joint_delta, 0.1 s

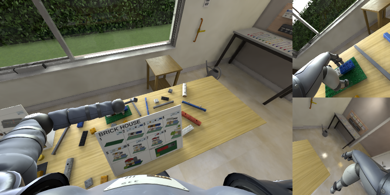R joints -7 125 -9 68 111 -55 29, 477 -698 487, 0 0 -100, 69 -72 0, 96, tips 15 -12 123, 21 106 124, 4 106 125, -13 107 122, -28 104 102. L joints 51 38 -85 101 19 -80 98, 526 179 52, 0 -1 -100, -90 -43 0, 53, tips 15 -12 124, 25 -80 125, 6 -80 125, -10 -41 60, -22 -40 55. Torso joints 772. Base. Head 0 52. Camera 126 0 697, 62 0 -78, 0 -100 0

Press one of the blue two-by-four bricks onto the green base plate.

R497500501499500501500500 L487506496517487493512501t500501500i499498500m501499500r500501503l500500502 B500500500
